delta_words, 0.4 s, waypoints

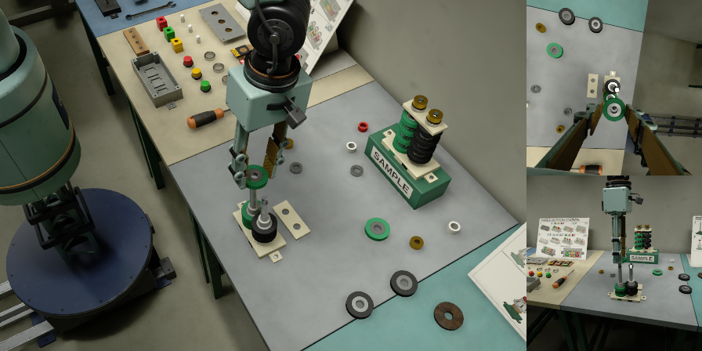R -13 769 579, -11 99 -6, -86 -13 -49, 54. Camera 970, 0 81 59, 100 0 0

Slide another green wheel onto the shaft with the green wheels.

R down 21 tipaway 0 close 8
